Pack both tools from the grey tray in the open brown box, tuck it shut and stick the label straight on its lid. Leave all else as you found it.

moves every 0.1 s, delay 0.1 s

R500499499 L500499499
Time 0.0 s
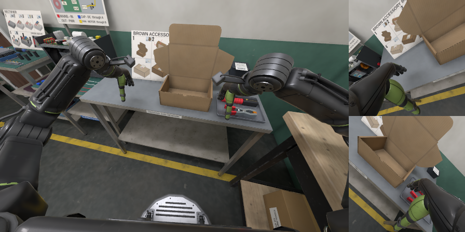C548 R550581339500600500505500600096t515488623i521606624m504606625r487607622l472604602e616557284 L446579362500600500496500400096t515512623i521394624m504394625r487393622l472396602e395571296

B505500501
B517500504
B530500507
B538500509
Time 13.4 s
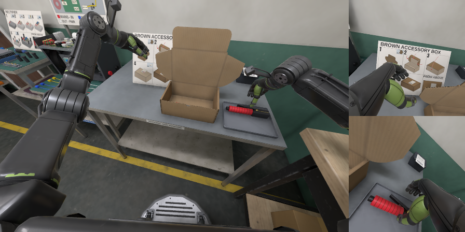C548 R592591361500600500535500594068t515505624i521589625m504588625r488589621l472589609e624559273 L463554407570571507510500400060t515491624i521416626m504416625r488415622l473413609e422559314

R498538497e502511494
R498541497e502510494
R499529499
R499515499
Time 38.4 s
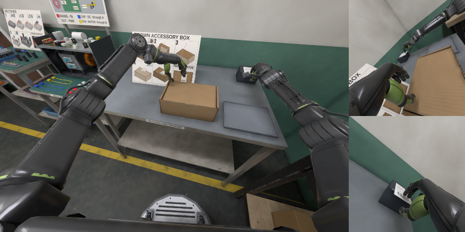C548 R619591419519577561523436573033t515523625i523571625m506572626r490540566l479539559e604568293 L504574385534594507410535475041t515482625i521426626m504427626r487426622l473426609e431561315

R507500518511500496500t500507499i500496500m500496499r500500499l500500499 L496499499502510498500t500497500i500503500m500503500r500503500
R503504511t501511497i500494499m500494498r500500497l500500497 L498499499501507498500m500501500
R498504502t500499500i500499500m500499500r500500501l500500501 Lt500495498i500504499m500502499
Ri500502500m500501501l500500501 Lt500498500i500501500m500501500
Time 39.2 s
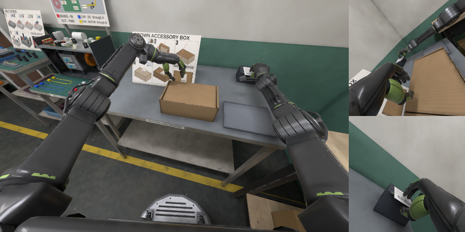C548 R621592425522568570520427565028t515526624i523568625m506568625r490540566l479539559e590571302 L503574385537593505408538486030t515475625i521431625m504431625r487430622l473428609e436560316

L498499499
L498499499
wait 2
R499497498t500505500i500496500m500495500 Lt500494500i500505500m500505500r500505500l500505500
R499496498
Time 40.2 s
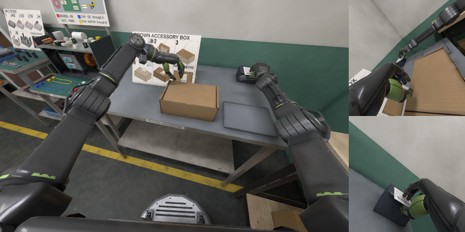C548 R621591425522569569520427566017t515531624i523563625m506562625r490540566l479539559e592570301 L503574385537593505408538486017t515468625i521437625m504437626r487436622l472434609e436560316

R499495498t500504500i500496500m500495500 Lt500495500i500505500m500506500r500505500l500505500
R499495497499500501500t500504500i500496500m500495500 Lt500495500i500505500m500506500r500505500l500505500
R498495497t500504500i500496500m500495500 Lt500495500i500505500m500506500r500506500l500505500
Rt500504500i500496500m500495500 Lt500495500i500506500m500505500r500506500l500505500
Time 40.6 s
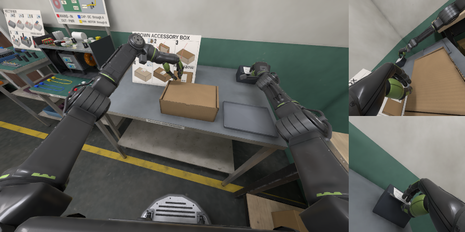C548 R621590425522569569521428566007t515535624i524558625m506556626r490540566l479539559e592569301 L503574385537593505408538486004t515462625i521443626m504444626r487443622l472441609e436560316

R498497498t500504500i500496500 Lt500497499i500502499m500501499l500505500
R498497498499500500500t500499500i500495500m500499499 Lt500491497i500504498m500502498
Rt500502499i500499500m500497498 Lt501485495i499507497m500504498
R498496497499500500500t501509497i499498499m499494497r500500498l500500499 L499499499
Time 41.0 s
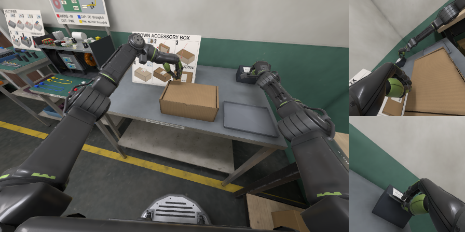C548 R621589425521570568521429567001t515538625i524553626m506553626r490540566l479539559e593568301 L503574386537593505408538486000t515458624i521447625m504448625r487449622l472447609e436560316

R497491494497500501500t502516494i499496497m499492496r500500497l500500497 Lt500497499i500503499m500501500
R496485491495500502500t502517494i498493497m499490496l501500497
R494480486492500503500t501515495m499489495r500500497 Lt501498499i500503499
R494477483490500503500t501513495m499492496r500500497l501501498
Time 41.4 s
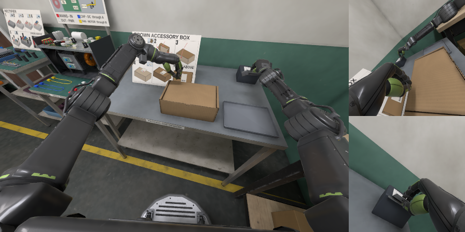C548 R621587424520573565522432570000t516542623i523553625m506551625r490540564l479539557e597565299 L503574385537593505408538486000t515456624i521446625m504449625r487449622l472447609e436560316

R493472482489499503500i499492497l500500498
R492465482489499503500r500500497l500500498e513471491 Lt500497499
R491457481491499503500l500500498
R490453481494499502500t501513495i498493497r500500497l500501498
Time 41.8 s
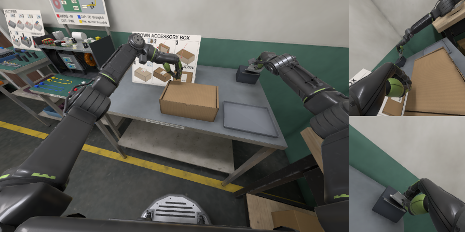C548 R618573416517584552525445580000t515541624i524553625m505551625r491540560l479540554e606552293 L503574386537593505408538486000t515457624i521446626m504449625r487449622l472447609e436560316

R483455479496499501500
R473462479 Lt501496499i500503499
R462475479500499500500r499501499l500501498
R454488480501498500500e507496493
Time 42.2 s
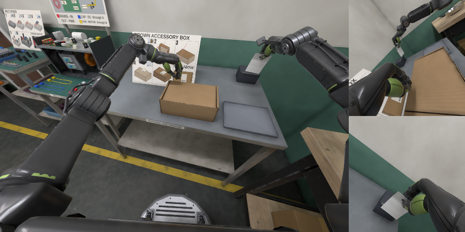C548 R611558408515586548525449582000t515541624i523553625m505551625r491540558l479541552e610546290 L503574386537593505408538486000t515457624i521446626m504449625r487449622l472447609e436560316

R451497482502498500500e504499496
R450499483503498500500t500513495r500501499e500501501
R449501483503498499500e497503504
R450500483503498499500e496502504
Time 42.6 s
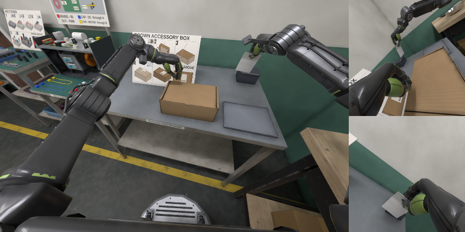C548 R591556400514585551523447582000t515541624i523553625m505551625r490541557l478542551e612546287 L503575386537593505408538486000t515457624i521446626m504449625r487449622l472447609e436560316

R450501483503498499500r500502499e493500507 Lt500497499
R449501482503498499500
R450500483502498500500
R450500483502498500500
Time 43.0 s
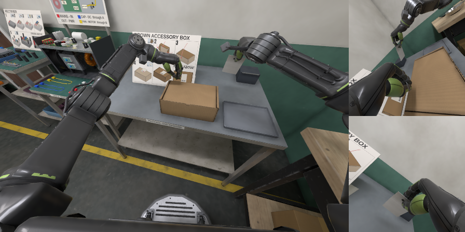C548 R570556393514582556520443579000t515541623i523553625m505551625r490543556l478542551e610546290 L503574386537593505408538486000t515457624i521446626m504449625r487449622l472447609e436560316

R451500483503498499500
R451501483503498499500e480499516
R450501483502498499500e477497517
R450500482503498499500e473497518
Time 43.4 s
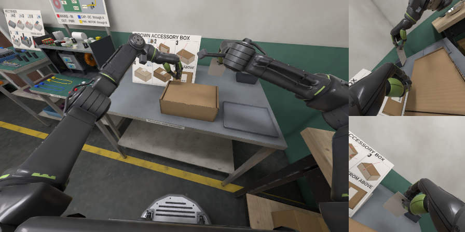C548 R549557386513579559517439578000t515541623i523553625m505551625r490543556l478542551e603547296 L503574386537593505408538486000t515457624i521446626m504449625r487449622l472447609e436560316

R450501482e471499518
R454501484502498500500e470501517
R471500490502499500500e481499510
Re492500504
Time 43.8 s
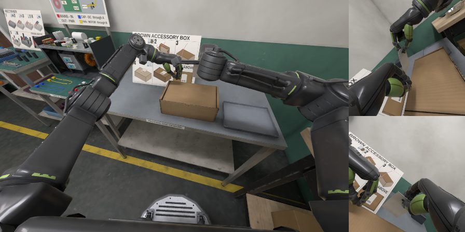C548 R528558379512577562515436576000t515541623i523553625m505551625r490543556l478542551e592546303 L503575386537593505408538486000t515457624i521446626m504449625r487449622l472447609e437560316

hold
R501499499
Rt499513495
hold
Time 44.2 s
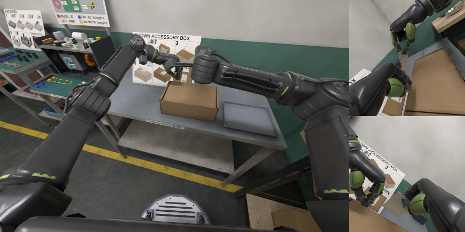C548 R526558379512576563514436575000t515541623i523553625m505551625r490543556l478542551e590546304 L503575386537593505408538486000t515457624i521446626m504449625r487449622l472447609e436560316

L500498498
hold
hold
hold
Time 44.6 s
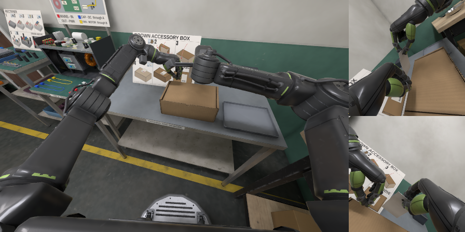C548 R526558379512577563514436575000t515541623i523553625m505551625r490543556l478542551e590546304 L503575386537593505408538486000t515457624i521446626m504449625r487449622l472447609e436560316

R499506493 L500499498
R499514487500499500500
R499518484
R500517485 L501498499
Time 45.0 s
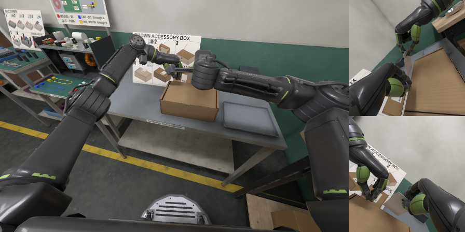C548 R526562375511577563514436575000t515541623i523553625m505551625r490543556l478542551e591548304 L503575385537593505408538486000t515457624i521446626m504449625r487449622l472447609e436560316

R499515484
R498515483 L501499498501499501500
R497514482t499513495e501506500 L500499498
R497515483e501504500
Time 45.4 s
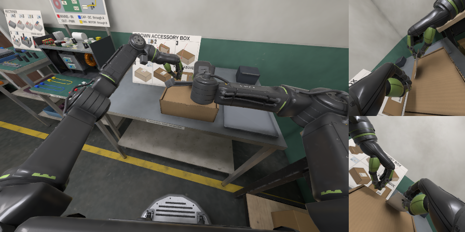C548 R525569369511576563514436575000t514541624i523553625m505551625r490543556l478542551e592552303 L504575385537593506408537485000t515457624i521446626m504449625r487449622l472447609e436560316

R497516485
R497516488
R498510492
hold
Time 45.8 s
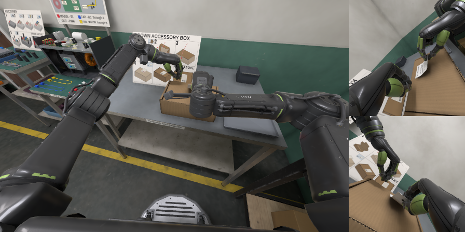C548 R524576363511577563514436575000t514541624i523553625m505551625r490543556l478542551e592555303 L504574385537593506408537485000t515457624i521446626m504449625r487449622l472447609e436560316

hold
R500499499
hold
hold
hold
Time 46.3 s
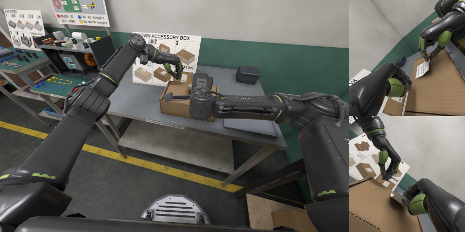C548 R524576363511577563514436575000t514541624i523553625m505551625r490543556l478542551e592556303 L504574385537593506408537485000t515457624i521446626m504449625r487449622l472447609e436560316

R501499499
hold
hold
hold
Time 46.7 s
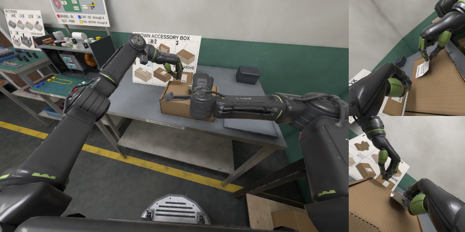C548 R524576363511577563514436575000t514541624i523553625m505551625r490543556l478542551e592556303 L504574385537593506408537485000t515457624i521446626m504449625r487449622l472447609e436560316

R499501499500498500500 L515502495
R498504499500496500500 L529505490
R499505498 L536507488
R500505497 L535507488e513504501
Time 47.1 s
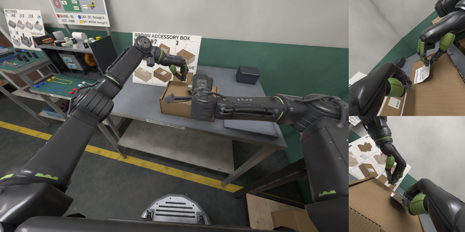C548 R524578363509577564511436576000t514541624i523553625m505551625r490543556l478542551e593556303 L511576383536593506408537485000t515457624i521446626m504449625r487449622l472447609e438562316

R500505497 L533507489e513503500
R500505497 L530507490500500499500e514504500
R500503498 L520512493
L509516496
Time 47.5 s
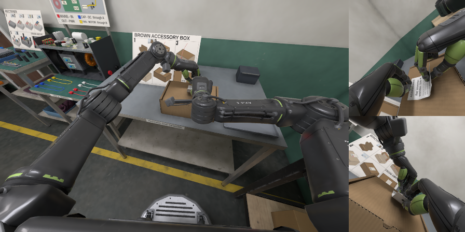C548 R524580362509577564511436576000t514541624i523553625m505551625r490543556l478542551e593558302 L525580379537593506408537485000t515457624i521446626m504449625r487449622l472447609e444563317

L502515498
L500511498
L499513499t501492497i499507498m500503499
L500514500t502487495i499510496m500505498
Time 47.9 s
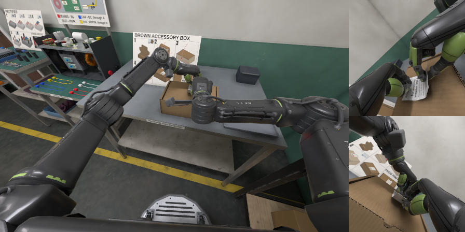C548 R524580362509577564511436576000t514541624i523552625m505551625r490543556l478542551e594558303 L527584379538592506409538485000t514454623i521445626m504448625r487449622l472447609e445566317

L501514500t502487495i499512496
hold
hold
L500513500
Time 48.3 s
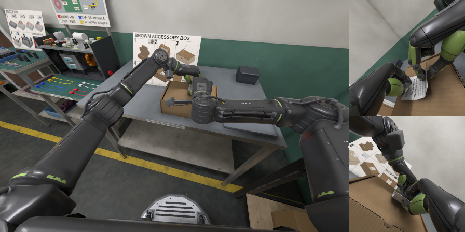C547 R524580363509577564511436576000t514541624i523552625m505551625r490543556l478542551e594558303 L527584380538592507409539486000t515451622i522445626m503449625r487449622l472447609e445567317

Rt499510496i499494497m500494497
R500499499t500503499i500498499m500498499 L500510500
Rt500499500i500501500m500501500 L500508500
R500499498t500497500i500504500m500503500 L500507500
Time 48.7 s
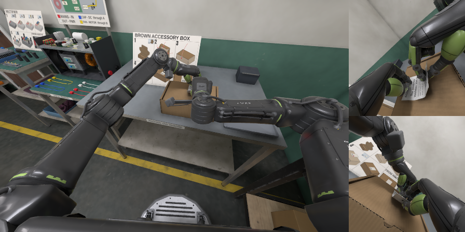C547 R524580362509577564511436576000t514540624i523552624m505551626r490543556l478542551e594558303 L527584379538592507409539486000t515451622i522445626m503449624r487449622l472447609e445567317

R499498496t500495500i500505500m500505500
R499498495t500492500i500507501m500510500r500498504l500499504
R499498494t501492500m501508500r500499504l500499503
R498496491t501492501m501504500r500498507l500498505
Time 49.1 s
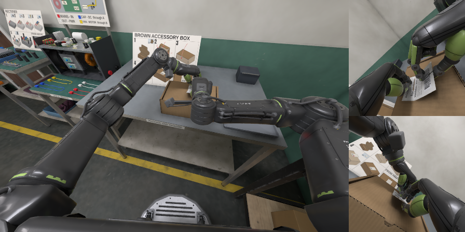C548 R523580361509577564511436576009t514535624i523559625m505559625r490542558l478541553e593558303 L527584379538592506409538486000t515451623i522445626m503450624r487449622l472447609e445567316

R497495489t501493501m501501500r500500504l500499503
R497494488i501501500r500500503l500500503
R498496490t500502500r500500502l500500503
R497497490r500500502l501500502e497495502
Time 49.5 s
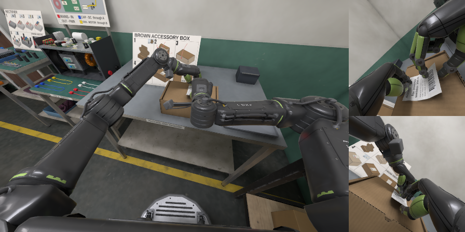C547 R523579357509577564511436576018t516528625i524561625m506561625r490541563l478540557e593558303 L527584379538592507409538486000t515451622i522445626m503450624r487449622l472447609e445567317

R497496487t499504500 L499506499
R496492479r500499501l501500501 L498498499
R499488472499500500500t500501500r500499501 L498491496
R513486472495498500500 L495491482t502489495
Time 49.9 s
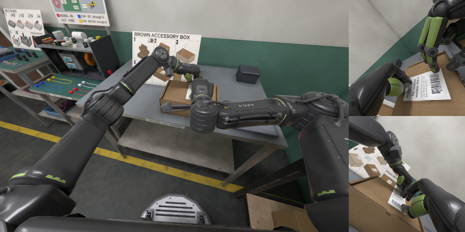C548 R521576350509577564511436576014t515532625i524561625m506561625r490541565l479540559e592555304 L527582379537593506408537485000t515452623i522446626m503450625r487449622l472447609e445566316

R531485477492496500500e537489478 L492496469t502490496i498510496e469511495
R542486483490496500500e550488465 L494507475e475511494
R546487487488496500500e553489456 L498511488e491504498
R548489488487495500500e551491450 L500511497i499511496e500507499
